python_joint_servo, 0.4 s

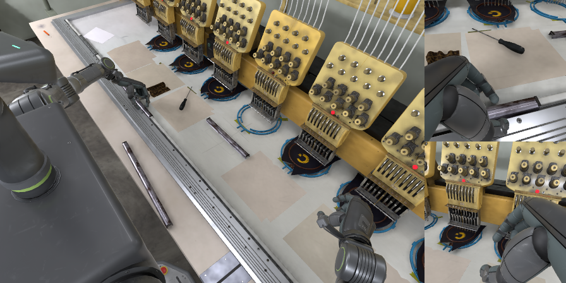R joints 17 33 123 46 -72 36, 620 -249 256, 21 54 -81, 97 0 26, 27, tips 18 24 148, 18 87 149, 7 52 89, -12 48 79, -26 46 71. L joints 9 59 44 105 -72 -34, 479 708 33, -13 -57 -81, -98 -2 17, 16, tips 19 -32 148, 18 -81 149, 8 -51 84, -12 -49 74, -26 -47 68. Torso joints 856. Camera 131 -336 975, 39 52 -76, 80 -60 0
right.servo_j([0.295, 0.570, 2.151, 0.810, -1.249, 0.635])
right.gripper.move(0.027)
right.move_thumb(0.018, 0.024, 0.148)
right.move_index(0.018, 0.087, 0.149)
right.move_middle(0.007, 0.052, 0.089)
right.move_ring(-0.012, 0.048, 0.079)
right.move_little(-0.026, 0.046, 0.071)
left.servo_j([0.166, 1.038, 0.767, 1.830, -1.256, -0.590])
left.gripper.move(0.016)
left.move_thumb(0.019, -0.032, 0.148)
left.move_index(0.018, -0.081, 0.149)
left.move_middle(0.008, -0.051, 0.084)
left.move_ring(-0.012, -0.049, 0.074)
left.move_little(-0.026, -0.047, 0.068)
torso.move(0.856)

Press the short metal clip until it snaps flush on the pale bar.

right.servo_j([0.295, 0.571, 2.152, 0.810, -1.249, 0.636])
right.move_thumb(0.018, 0.025, 0.148)
right.move_middle(0.008, 0.052, 0.089)
right.move_ring(-0.012, 0.048, 0.078)
right.move_little(-0.025, 0.046, 0.071)
left.servo_j([0.092, 1.075, 0.911, 1.866, -1.161, -0.572])
left.gripper.move(0.018)
left.move_thumb(0.018, -0.031, 0.148)
left.move_middle(0.007, -0.051, 0.088)
left.move_ring(-0.012, -0.049, 0.077)
left.move_little(-0.025, -0.047, 0.070)
